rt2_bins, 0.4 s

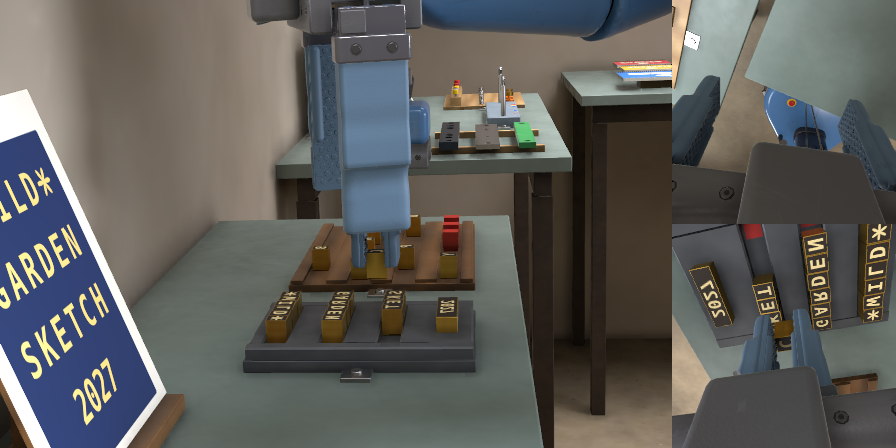R 476 -116 898, 0 -1 -100, 96 -27 0, 16. L 550 265 1028, 0 0 -100, 0 -100 0, 94. Base. Camera 630 780 1125, -13 -97 -22, -99 14 -5

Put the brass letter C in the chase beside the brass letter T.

0 126 160 120 128 128 130 255 128 128 128 128 128 128 0 128 128 128
